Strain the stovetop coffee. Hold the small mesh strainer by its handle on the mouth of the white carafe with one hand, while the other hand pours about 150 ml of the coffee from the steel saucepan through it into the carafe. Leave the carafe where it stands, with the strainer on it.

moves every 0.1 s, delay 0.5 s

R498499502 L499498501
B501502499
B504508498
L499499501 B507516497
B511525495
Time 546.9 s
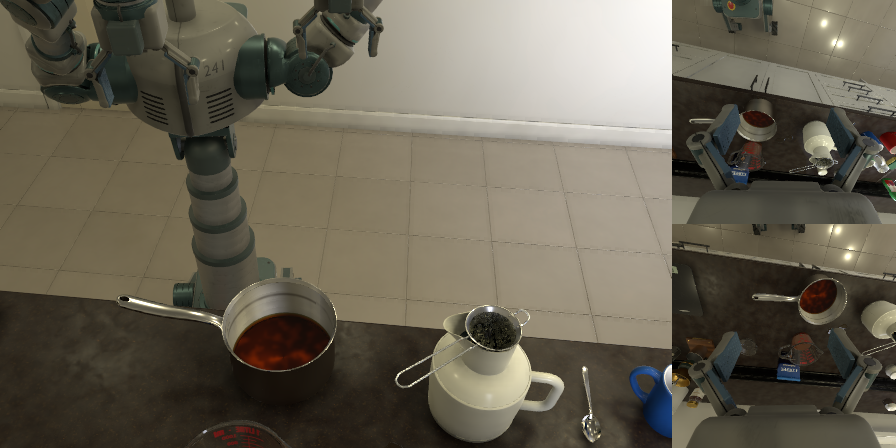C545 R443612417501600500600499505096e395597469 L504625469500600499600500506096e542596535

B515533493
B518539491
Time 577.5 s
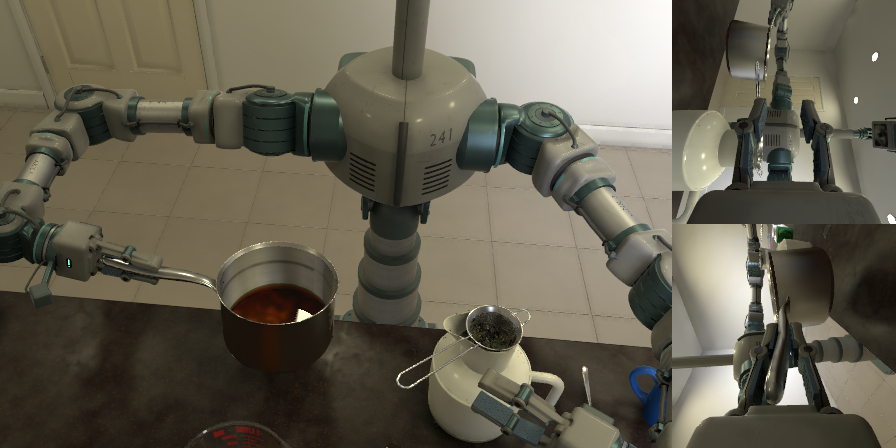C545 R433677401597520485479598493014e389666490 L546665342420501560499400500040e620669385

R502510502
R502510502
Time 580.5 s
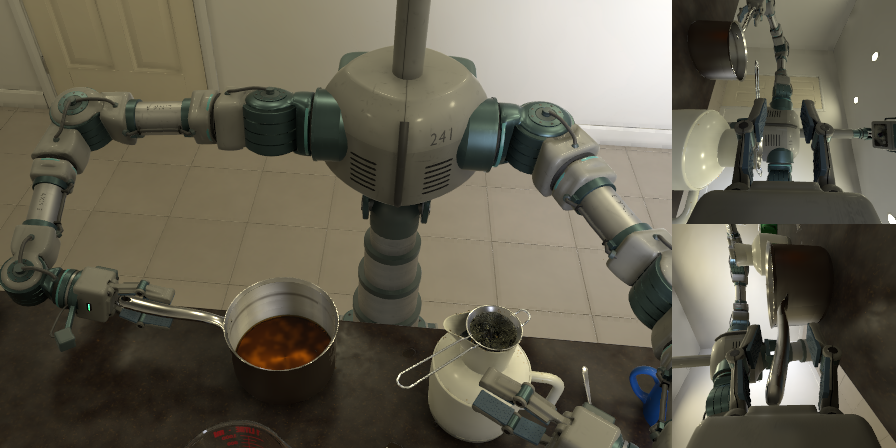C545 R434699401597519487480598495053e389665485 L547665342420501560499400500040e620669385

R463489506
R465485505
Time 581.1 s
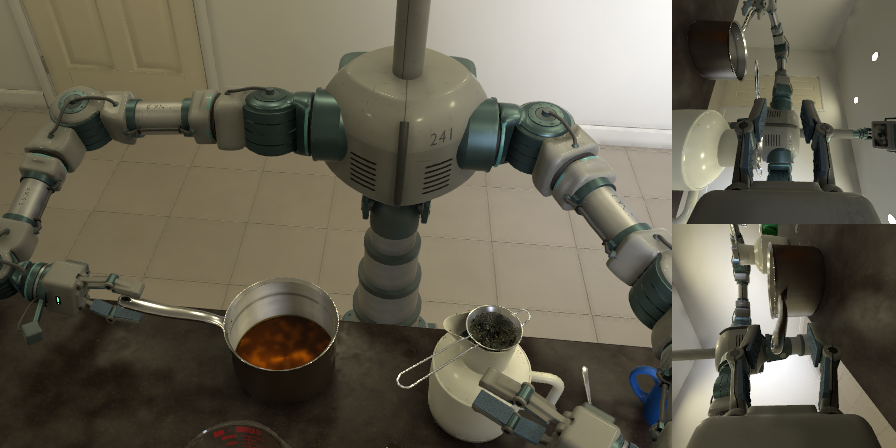C545 R418696404597519487480598495053e389665485 L546665342420501560499400500040e620669385

R492462503
R494469502
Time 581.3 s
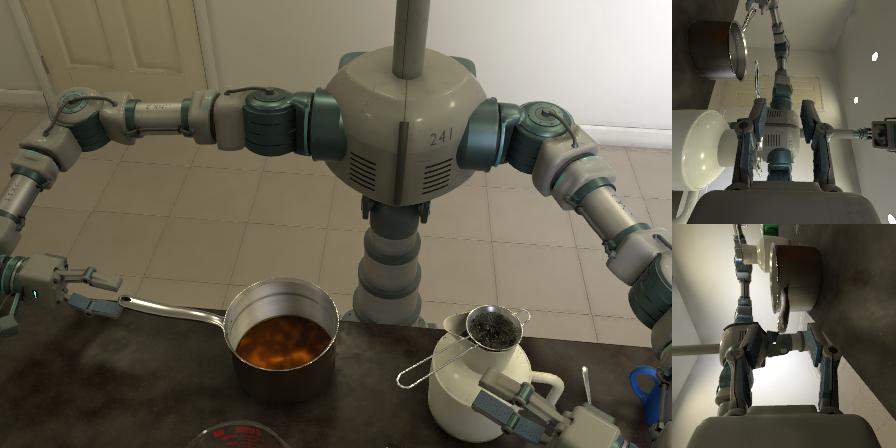C545 R410692404597519487480598495053e389665484 L546665342420501560499400500040e620669385

R497477501
R499486501
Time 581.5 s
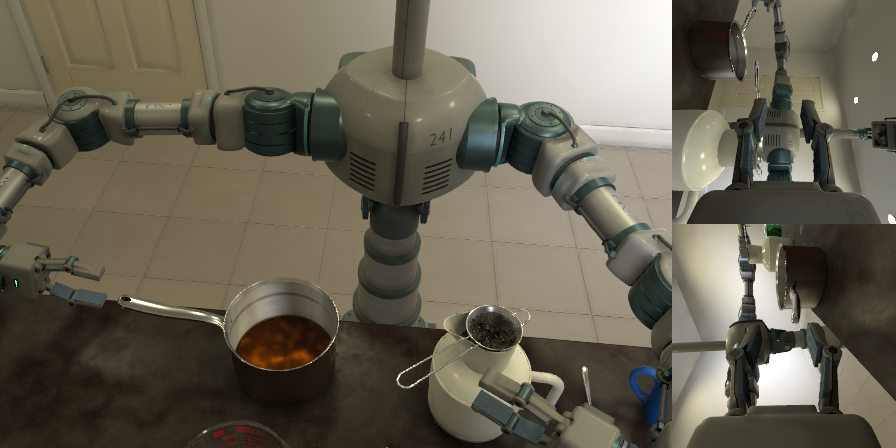C545 R407684405597519487480598495053e389664484 L546665342420501560499400500040e620669385

R500493501
R501496501
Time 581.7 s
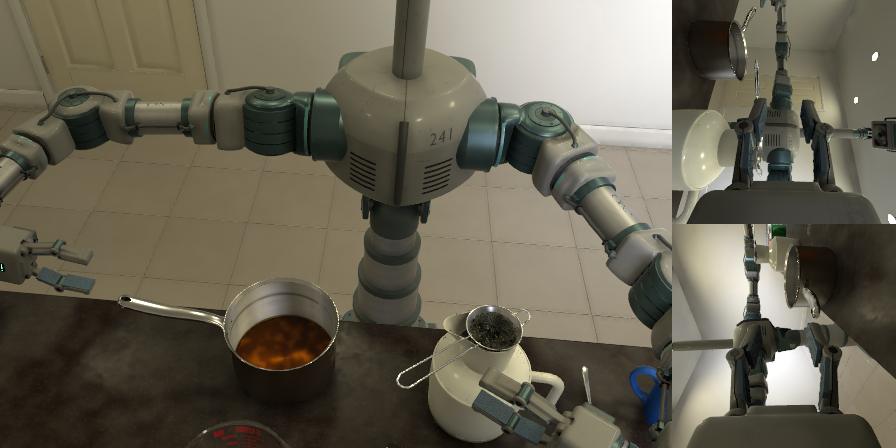C545 R405678405597519487480598495053e389664484 L547665342420501560499400500040e620669385

hold
hold
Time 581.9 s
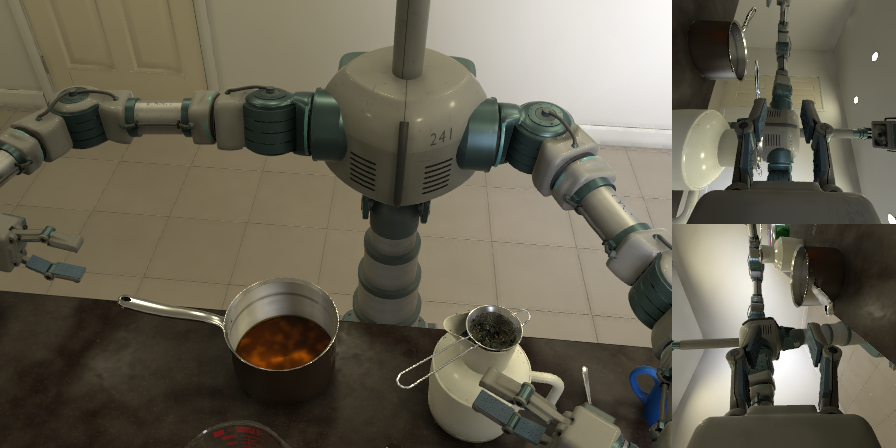C545 R404672405597519487480598495053e389663484 L547665342420501560499400500040e620669385

hold
hold
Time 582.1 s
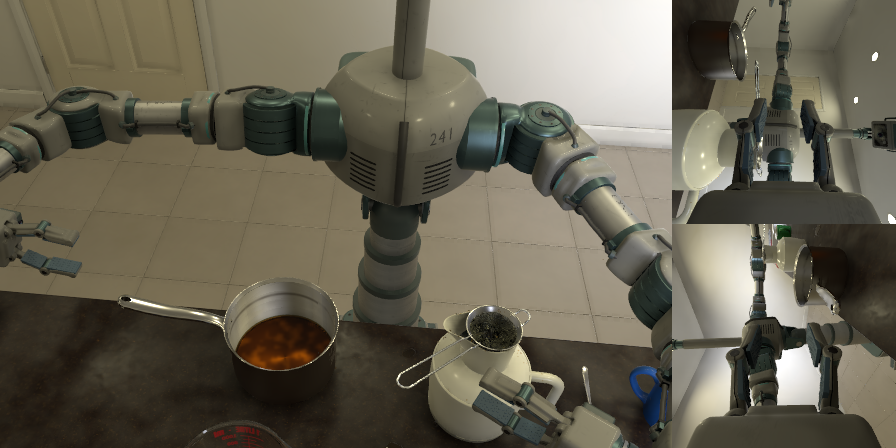C545 R403670405597519487480598495053e389663483 L547665342420501560499400500040e620669385

hold
hold
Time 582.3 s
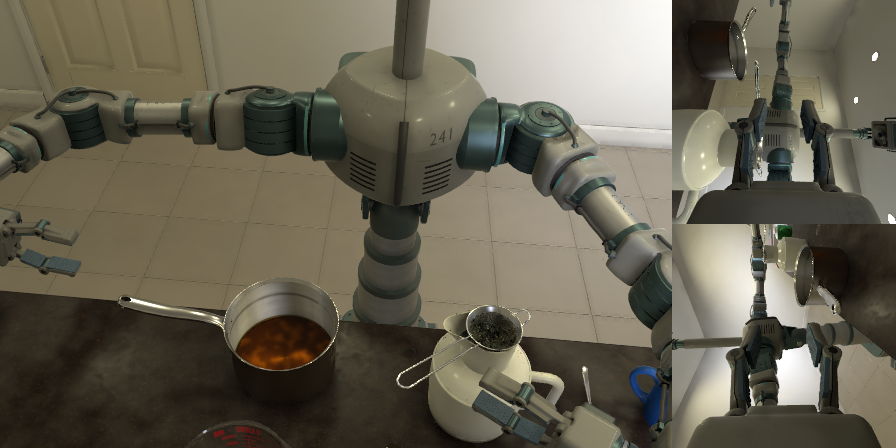C545 R403670405597519487480598495053e389663483 L547665342420501560499400500040e620669385

hold
hold
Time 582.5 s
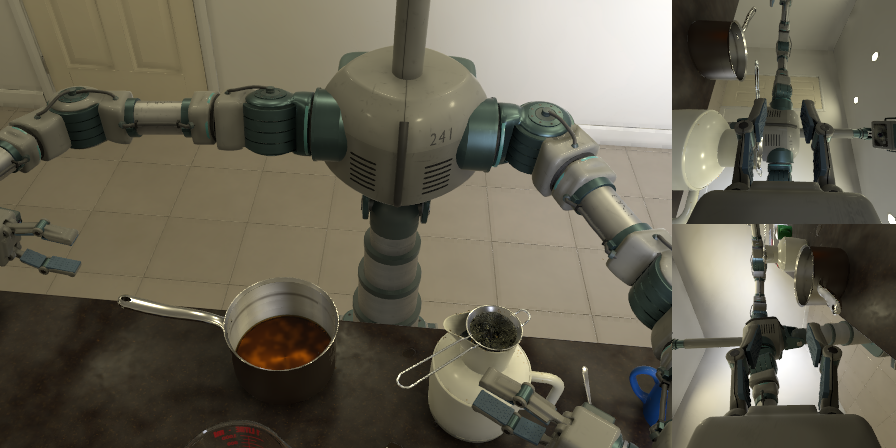C545 R403670405597519487480598495053e389663483 L547665342420501560499400500040e620669385

hold
hold
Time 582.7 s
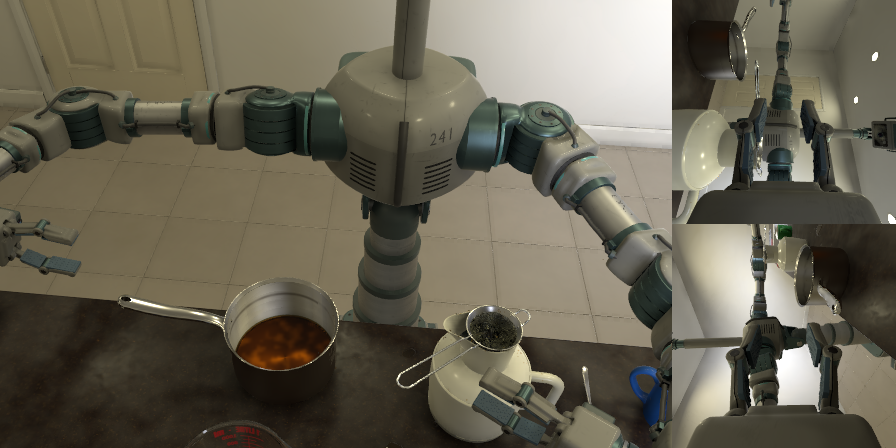C545 R403670405597519487480598495053e389663483 L547665342420501560499400500040e620669385

hold
hold
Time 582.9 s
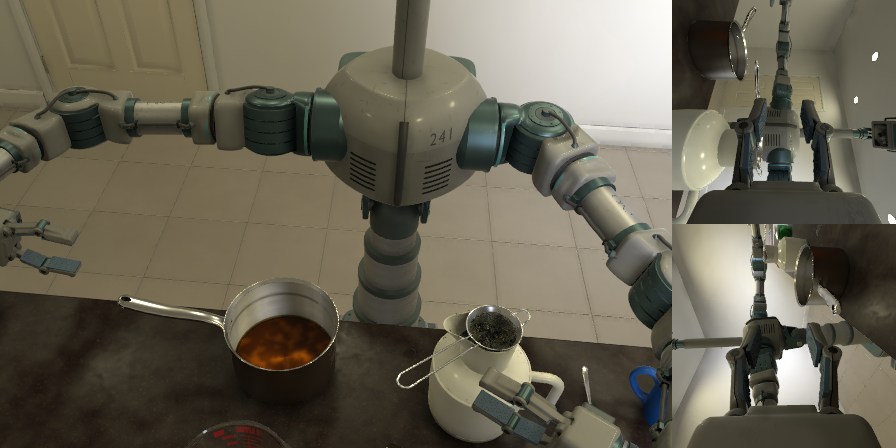C545 R403670405597519487480598495053e389663483 L547665342420501560499400500040e620669385

hold
hold
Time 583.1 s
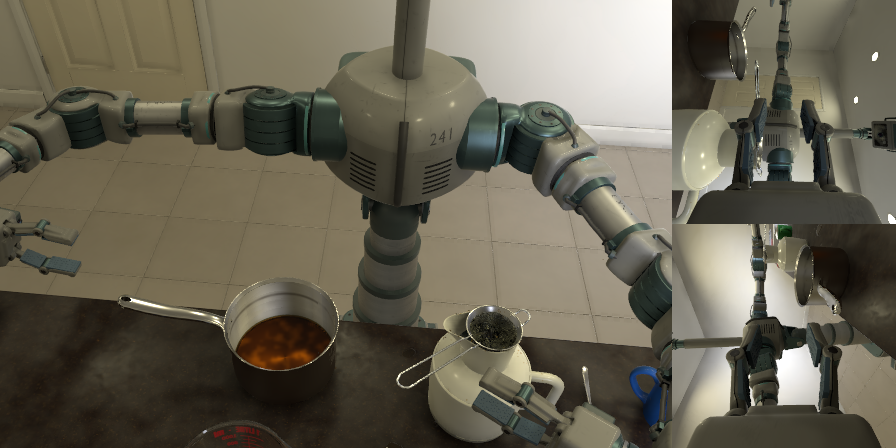C545 R403670405597519487480598495053e389663483 L547665342420501560499400500040e620669385

hold
hold
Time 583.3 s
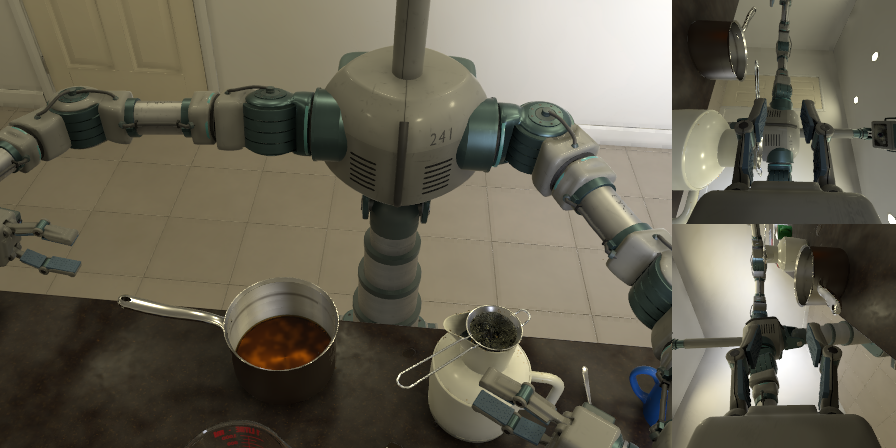C545 R403670405597519487480598495053e389663483 L547665342420501560499400500040e620669385

hold
hold
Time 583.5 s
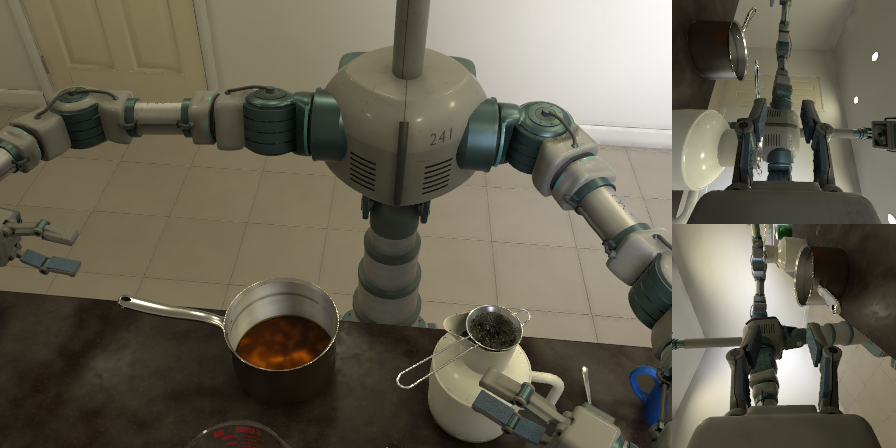C545 R403670405597519487480598495053e389663483 L547665342420501560499400500040e620669385

done
